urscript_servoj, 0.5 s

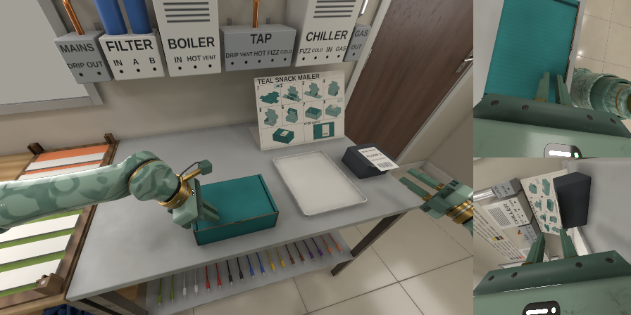R joints 2 37 48 62 145 -81 19, 428 -637 876, 97 24 2, 2 0 -100, 30. L joints 89 28 -94 107 -112 62 -30, 444 -24 878, 0 -53 -85, -100 0 0, 12. Torso joints 273. Base. Head -14 42. Camera 173 -20 1315, 72 -18 -67, -24 -97 0
servoj([0.0419, 0.6440, 0.8439, 1.0828, 2.5386, -1.4077, 0.3267]) # right
rq_move(186) # right
servoj([1.5495, 0.4875, -1.6454, 1.8632, -1.9599, 1.0756, -0.5169]) # left
rq_move(226) # left
set_torso([0.273])
set_base([0.000, 0.000, 0.0000])
set_head([-0.2426, 0.7346])

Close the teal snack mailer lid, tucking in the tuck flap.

servoj([0.1234, 0.6619, 0.8012, 0.9809, 2.5271, -1.4243, 0.2858]) # right
servoj([1.5445, 0.4819, -1.6495, 1.8523, -1.9585, 1.0750, -0.5218]) # left
set_base([0.000, 0.000, -0.0002])
